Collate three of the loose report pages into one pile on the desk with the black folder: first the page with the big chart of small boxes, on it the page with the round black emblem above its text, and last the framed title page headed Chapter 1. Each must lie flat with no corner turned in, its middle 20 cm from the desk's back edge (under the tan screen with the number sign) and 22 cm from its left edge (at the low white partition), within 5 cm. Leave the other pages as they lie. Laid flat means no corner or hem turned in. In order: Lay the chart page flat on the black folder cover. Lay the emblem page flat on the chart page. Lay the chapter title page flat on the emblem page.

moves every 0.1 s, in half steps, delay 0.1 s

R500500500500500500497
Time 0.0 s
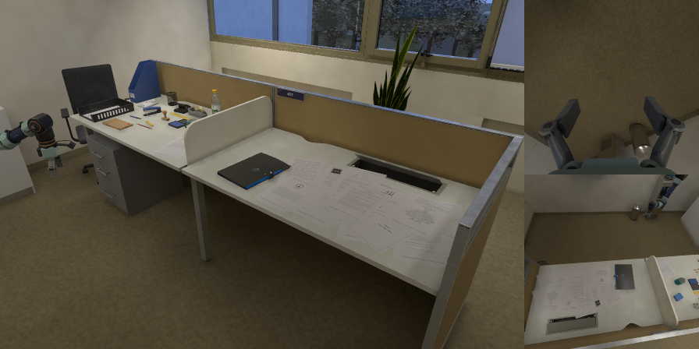C530 R266696603502600500526499403096e193661614

R506500498502498498500
R514498497506494496491
R526496494510488493500
R539494490517484489487
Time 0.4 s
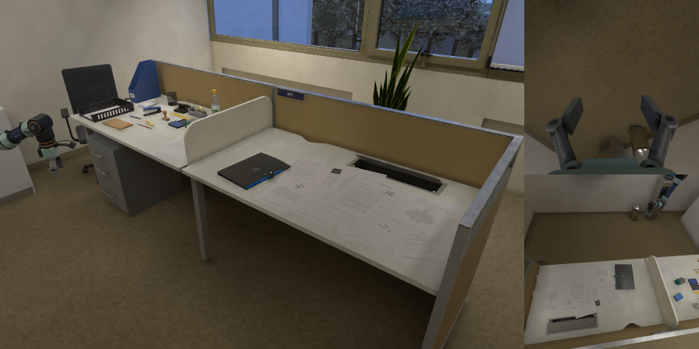C530 R269696602505600504530502405085e195661613

R549492487521482485500
R555488483523480481485
R557484481523478477500
R555480477521480475486
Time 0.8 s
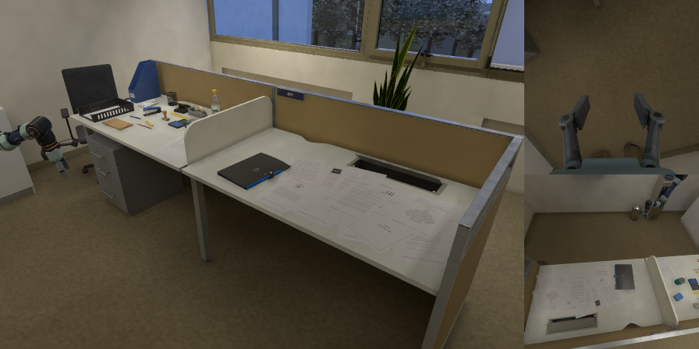C530 R280694599515597520544512411065e200658607

R556472473522482473500
R554470469520484471487
R552466465518486469500
R552460461518486467486
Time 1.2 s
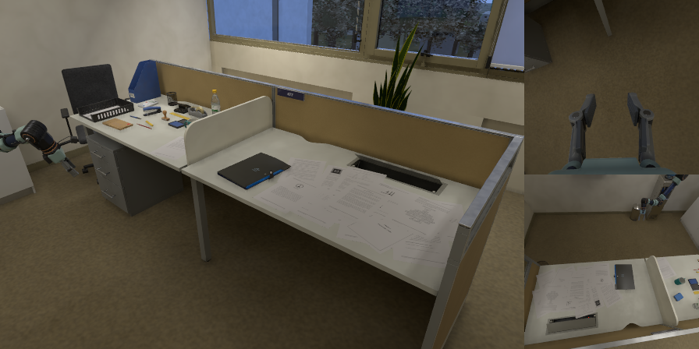C530 R291688593530588536557513419047e205654600

R551454457518488467500
R549452451516492465487
R543452448514494465500
R537452450510496467494
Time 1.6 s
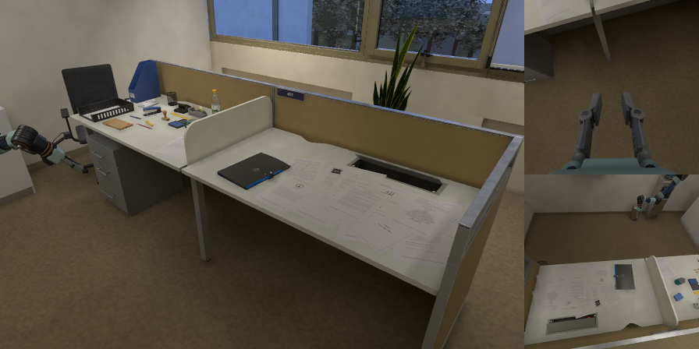C530 R301678583547574548566507425029e208649592

R528458458508498472500
R520470467505498480500
R511482481503500488500
hold
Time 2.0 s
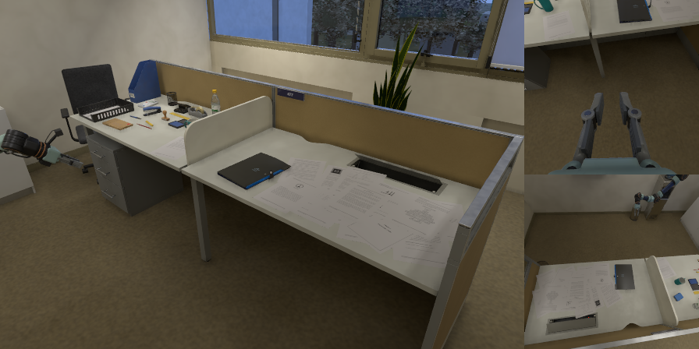C530 R305671576556565551567500426026e210646587

hold
R500500500
hold
R500504500
R500514500e500512500
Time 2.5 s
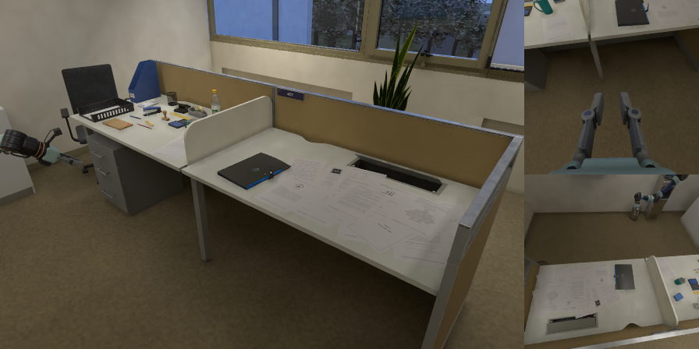C530 R306671576557565551567500426026e209647587

R500526500e500526498
R500536500e500538498
R500546500e500542500
R500554500e498544500
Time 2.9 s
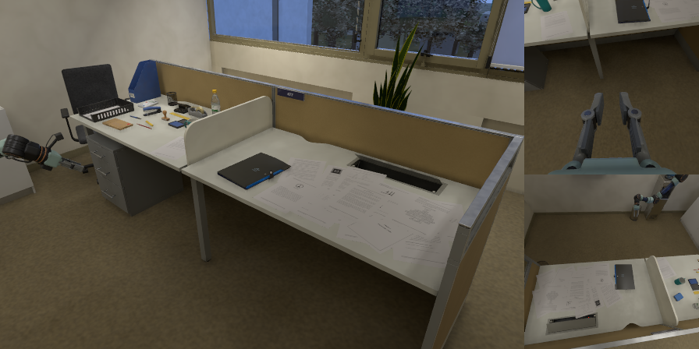C530 R306678576557565551567500426026e209653587

R500548500e498542500
R500544500e500542500
R500540500e500542500
R500544500e500544500
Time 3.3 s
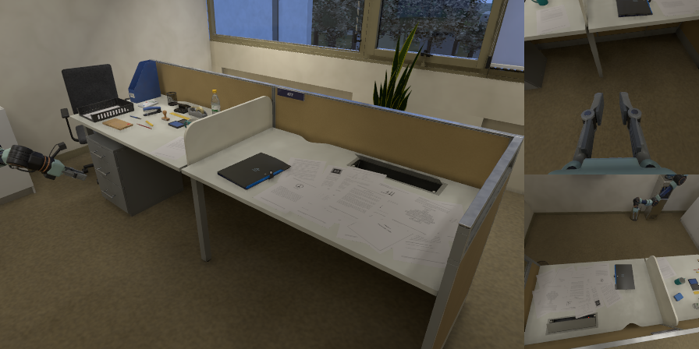C530 R306688576557565551567500426026e209662587

R500544500e500544500
R500542500e500544500
R500540500e500542500
R500542500e500542500
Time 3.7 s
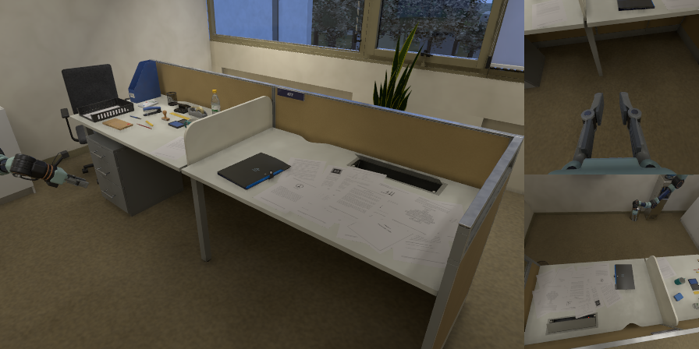C530 R306697576557565551567500426026e209671587

R500540500e500540500
R500542500e500542500
R500540500e500542500
R500542500e500542500
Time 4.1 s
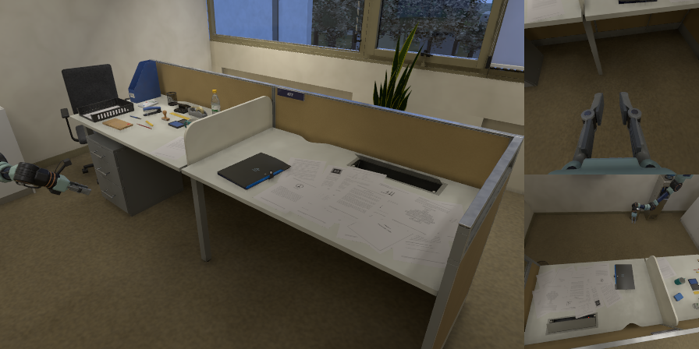C530 R306706576557565551567500426026e209680587

R500542500e500542500
R500536500e500542498
R500524500e502538498
R500510500
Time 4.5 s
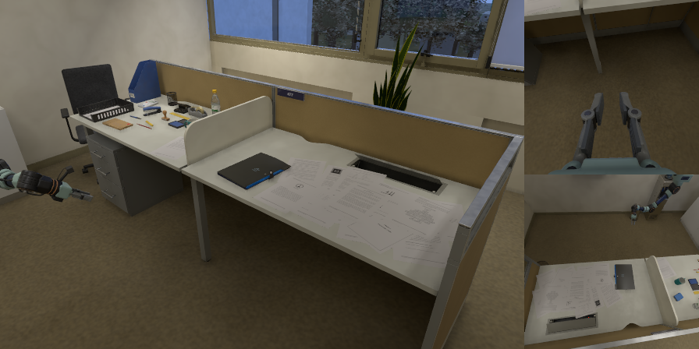C530 R306713576557565551567500426026e209688587

hold
hold
hold
hold
E501501
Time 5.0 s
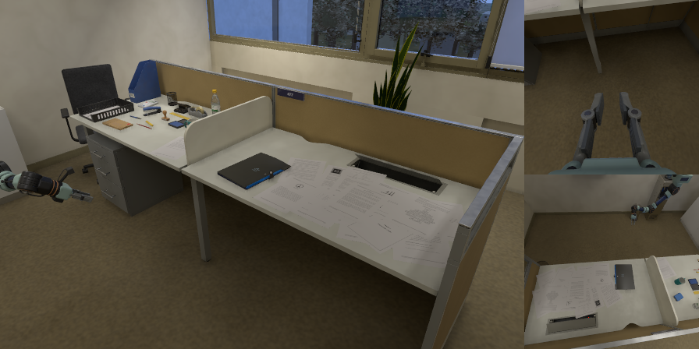C530 R306713576557565551567500426026e209689587

E514516
E538544
E569579
E593608
E607624
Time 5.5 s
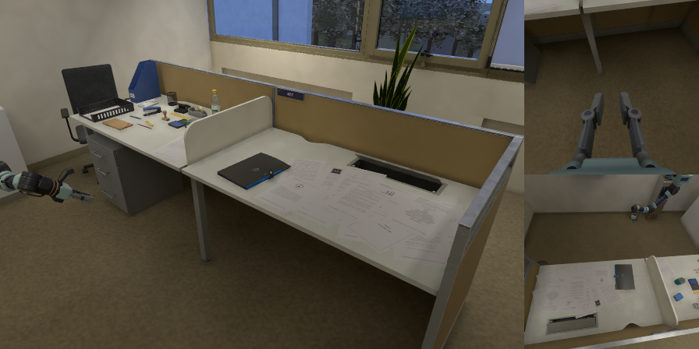C530 R306713576557565551567500426026e209689587

E603620
E584598
E553561
hold
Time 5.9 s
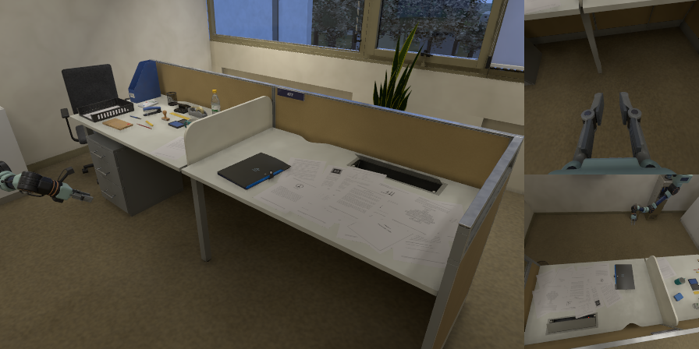C530 R306713576557565551567500426026e209689587

hold
hold
hold
hold
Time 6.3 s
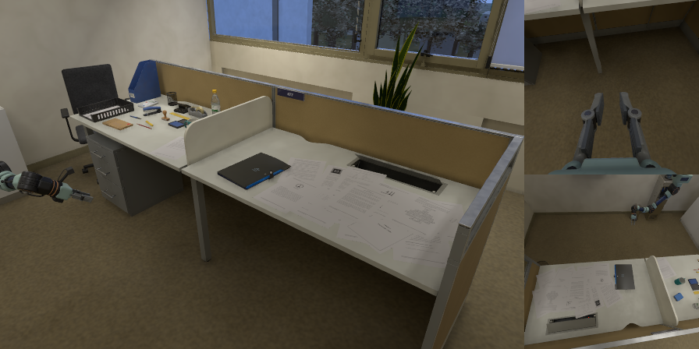C530 R306713576557565551567500426026e209689587

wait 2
B502501500
B504503500
B507505500
B511508500
B514510500
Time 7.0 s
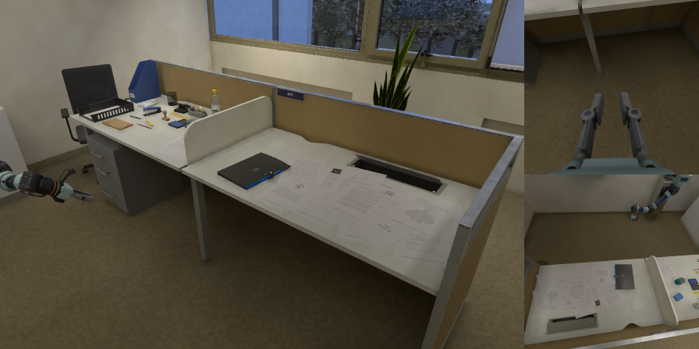C530 R307713576557565551567500426026e211689587

B518512500
B521514500
B524517500
B526519500
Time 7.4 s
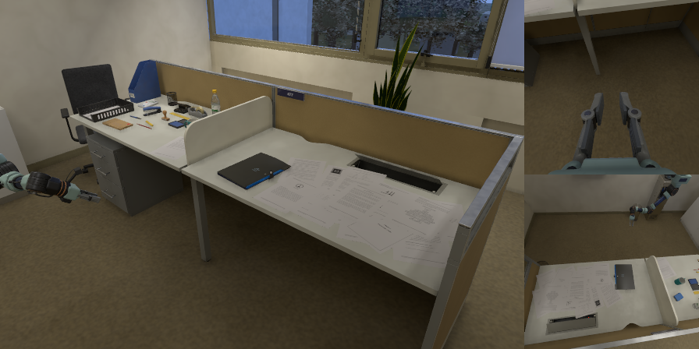C530 R317713574557565551567500426026e223689586

B529521500
B532522500
B535524500
B538527500
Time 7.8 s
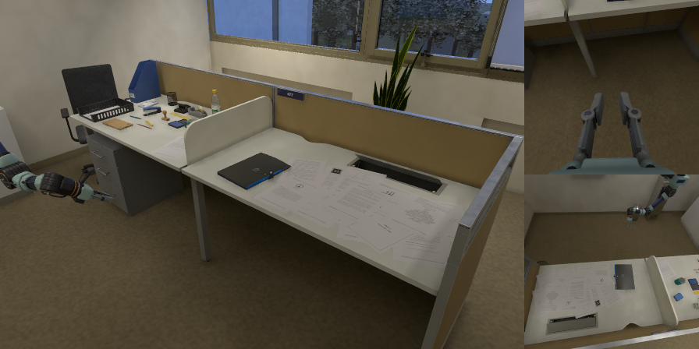C530 R332713573557565551567500426026e239689584

B540529500
B543530500
B546531499
B548533499
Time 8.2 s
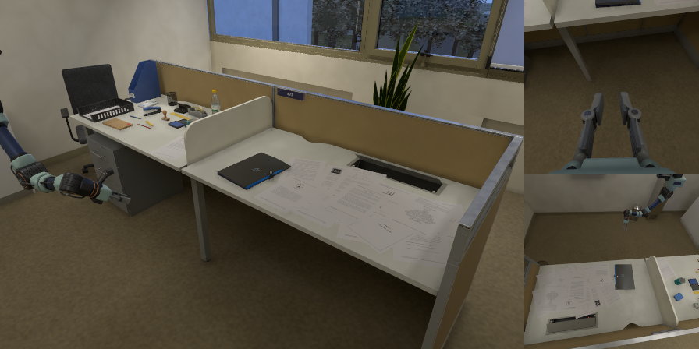C530 R353713571557565551567500426026e260689582

B550535500
B552537500
B554538500
B556539500
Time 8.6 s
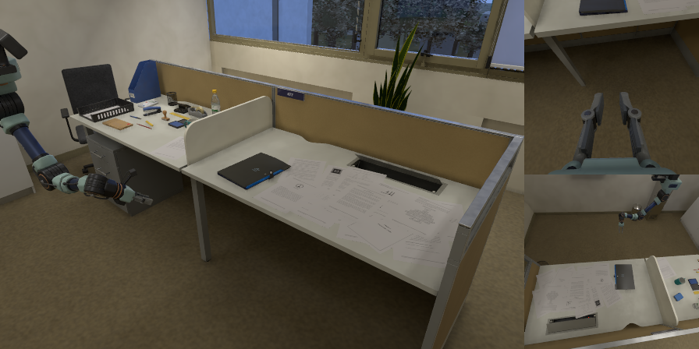C530 R379713567557564551567500426026e286689579

B558540500
B559541500
B559542500
R497502500 B562544500
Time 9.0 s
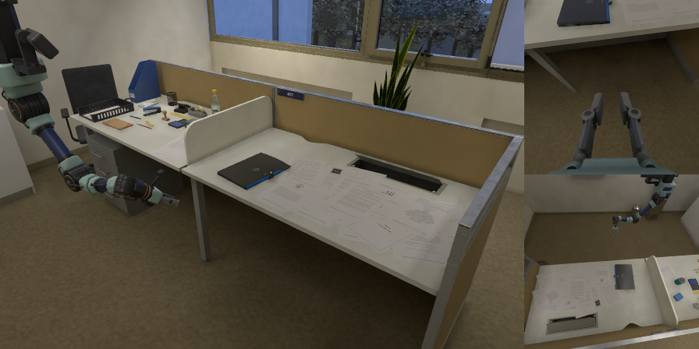C530 R407713564557565551567500426026e315689575

B564545499
B565545499
B564545500
B564545500
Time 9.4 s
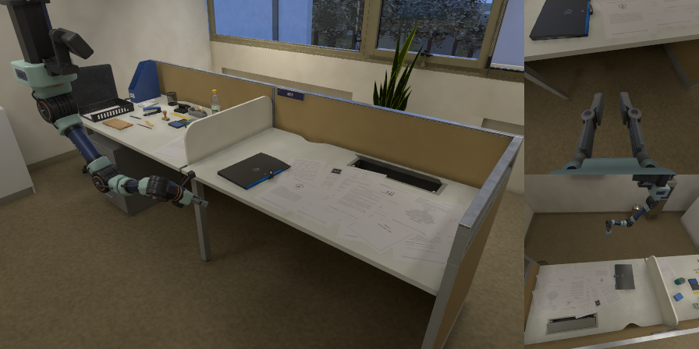C530 R440713560557565551567500425026e347689572

B565546500
B565546500
B565546500
B565546500
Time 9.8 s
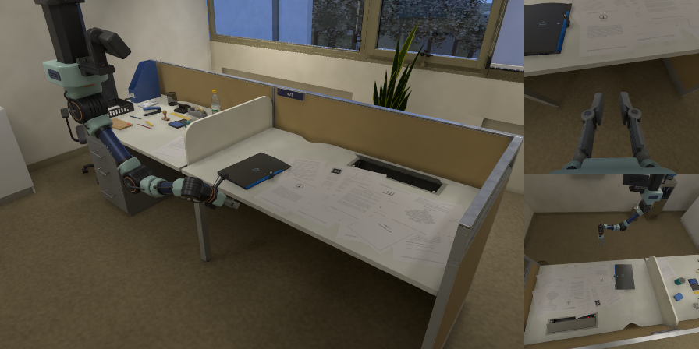C530 R472713557557564551567500426026e380689568

B566546500
B565545500
B564544499
B563544499
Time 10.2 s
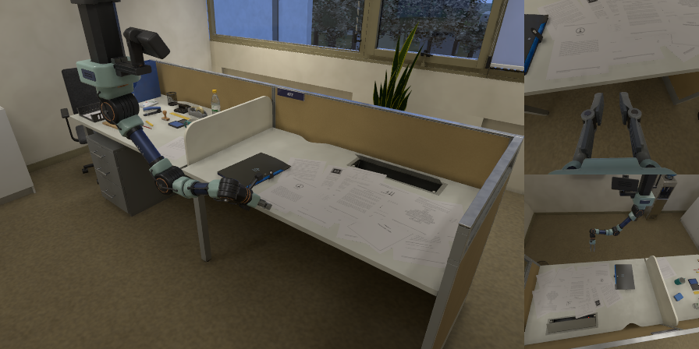C530 R501713553557565551567500426026e405689565

B562544500
B562544500
B561542500
B561542500
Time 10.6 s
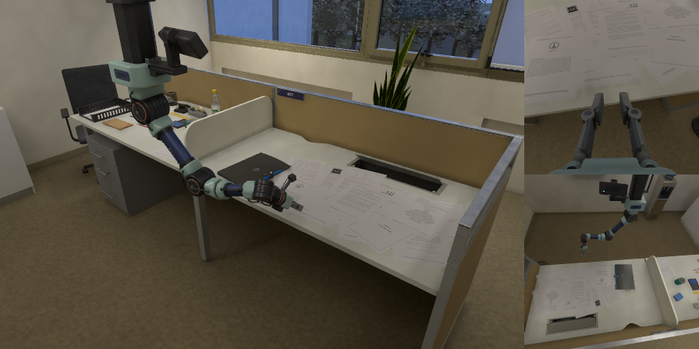C530 R537713549557565551567500425026e444689561

B558541500
B557540500
B555538500
B552537500
